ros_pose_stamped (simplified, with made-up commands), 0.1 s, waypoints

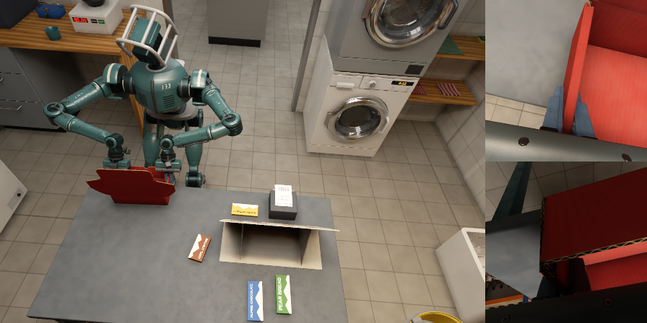R 499 -122 36, 47 1 -88, 0 100 1, 10. L 487 113 38, 48 2 -88, 3 -100 0, 9. Base. Camera 1287 453 1194, -64 0 -76, -6 100 4
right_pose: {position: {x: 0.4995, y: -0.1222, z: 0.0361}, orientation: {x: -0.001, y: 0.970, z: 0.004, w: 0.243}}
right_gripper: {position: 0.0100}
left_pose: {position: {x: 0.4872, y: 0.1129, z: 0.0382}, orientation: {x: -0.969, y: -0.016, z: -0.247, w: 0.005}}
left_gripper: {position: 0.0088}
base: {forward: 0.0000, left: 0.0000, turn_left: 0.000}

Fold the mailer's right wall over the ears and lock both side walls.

right_pose: {position: {x: 0.5001, y: -0.1255, z: 0.0351}, orientation: {x: 0.005, y: 0.972, z: 0.006, w: 0.237}}
right_gripper: {position: 0.0044}
left_pose: {position: {x: 0.4860, y: 0.1133, z: 0.0350}, orientation: {x: -0.970, y: -0.018, z: -0.241, w: 0.005}}
left_gripper: {position: 0.0000}
base: {forward: -0.0006, left: 0.0000, turn_left: 0.000}
